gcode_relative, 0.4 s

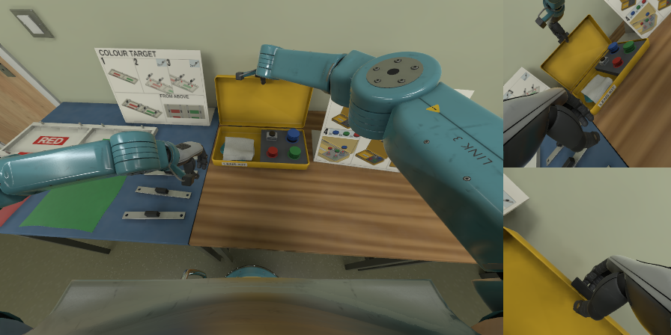R 780 -45 237, 47 -3 -88, 88 -5 47, 26, tips 15 26 124, 21 67 125, 4 67 125. L 426 159 131, 0 0 -100, -96 27 0, 21, tips 15 -29 124, 21 -65 125, 4 -65 125. Base. Head 0 55. Camera 139 0 555, 57 0 -82, 0 -100 0

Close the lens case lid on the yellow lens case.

T1 G91 G1 X-3.0 Y-0.3 Z1.3 A0.0 B0.0 C-0.2 S26.1
T2 G91 G1 X0.0 Y0.0 Z0.0 A0.0 B0.0 C0.0 S21.2
